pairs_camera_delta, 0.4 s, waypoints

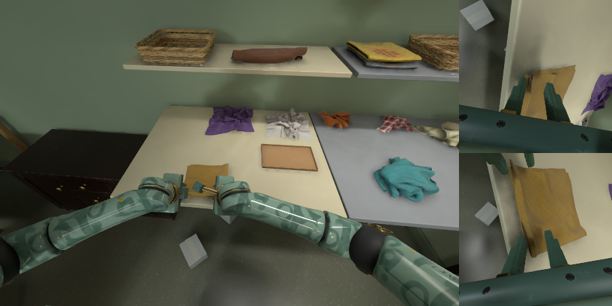R -47 139 629, -30 14 94, 7 -98 17, 30. L -167 134 635, 6 16 98, 7 -98 16, 30. Base. Head 6 46. Camera 1409, 0 -70 -72

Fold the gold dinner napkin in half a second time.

R: position x=+0 y=-18 z=-26 rotation rx=-0.7 ry=+0.0 rz=+0.0 grip=+13 | L: position x=-1 y=-17 z=-26 rotation rx=-0.7 ry=-0.3 rz=+0.2 grip=+14
